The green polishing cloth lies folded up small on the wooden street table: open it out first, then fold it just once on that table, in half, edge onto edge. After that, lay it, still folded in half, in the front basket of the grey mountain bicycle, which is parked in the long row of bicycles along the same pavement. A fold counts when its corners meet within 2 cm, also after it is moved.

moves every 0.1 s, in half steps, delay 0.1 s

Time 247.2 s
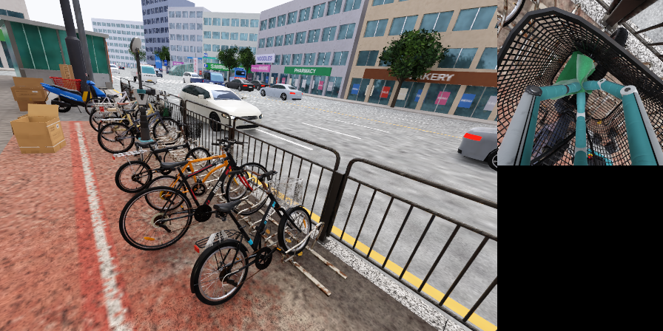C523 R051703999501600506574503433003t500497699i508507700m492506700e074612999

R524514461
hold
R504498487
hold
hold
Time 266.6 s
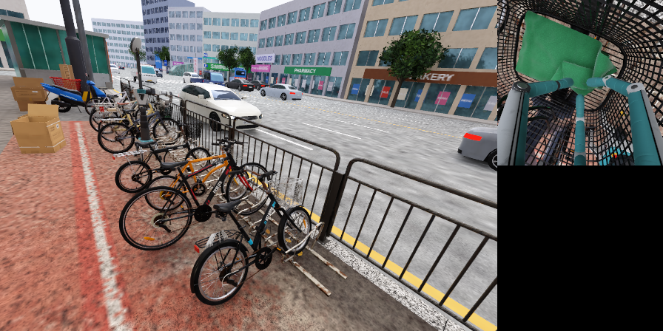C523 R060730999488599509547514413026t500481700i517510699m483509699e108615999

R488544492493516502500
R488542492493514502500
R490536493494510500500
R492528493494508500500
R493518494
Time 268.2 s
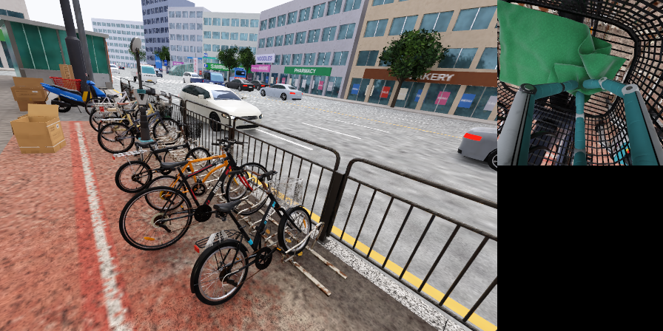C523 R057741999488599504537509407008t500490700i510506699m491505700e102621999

Rt500506500i496498500m505498500
Rt500506500i496498500m505497500
Rt500507499i495497500m506496499
Rt500508499m507495499
Rt500503498i494496499m503497498
Rt500503498i493495498
Rt500508497i494495497m508494496
Rt500514495i488492494m515491494
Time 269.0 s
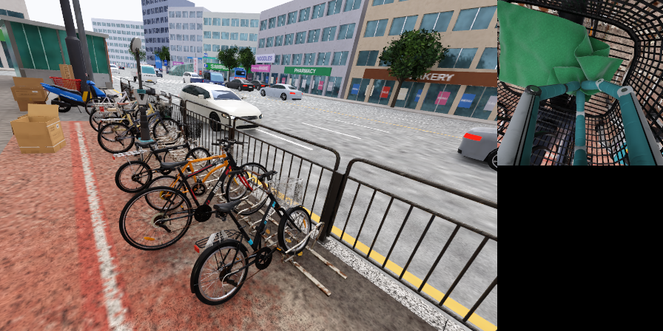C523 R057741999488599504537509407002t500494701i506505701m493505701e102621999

Rt500519493i482489491m521488491
Rt500520492i480487490m522486490
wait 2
R500488492494500498500
R504480487487500494500e478496512
R506476481479496492500
R507478477476492491500
R508482473473484494500
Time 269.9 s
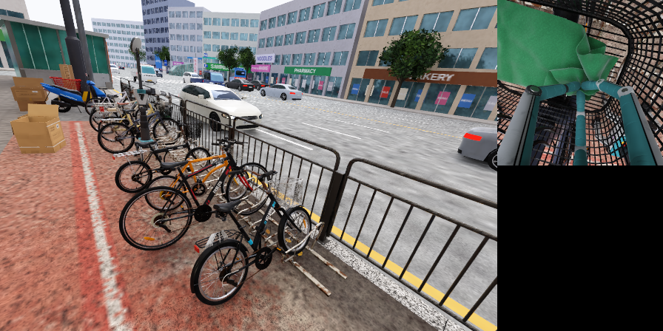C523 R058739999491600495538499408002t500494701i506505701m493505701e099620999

R508486473474480497500
R506490479480482498500
hold
hold
hold
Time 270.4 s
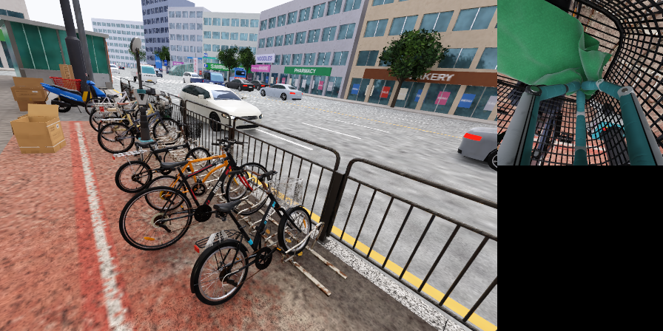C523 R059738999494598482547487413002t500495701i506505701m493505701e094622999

hold
R504498493496492501500
R508498488489484501500
R510502486485478500500
R510506486486478498500
R506510487489480495500
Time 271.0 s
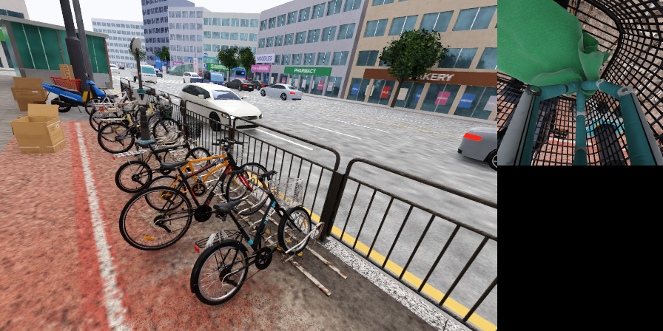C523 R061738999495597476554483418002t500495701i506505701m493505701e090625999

R505512489493486494500
hold
R502504494499496498500
hold
hold
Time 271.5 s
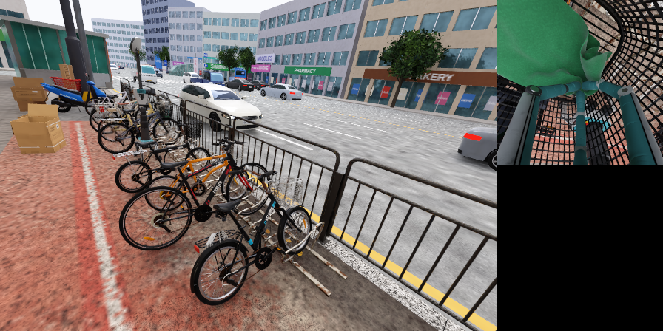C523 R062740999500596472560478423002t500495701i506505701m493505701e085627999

hold
hold
R496492493499506504500
R490490491496512507500
R492490491496512507500
hold
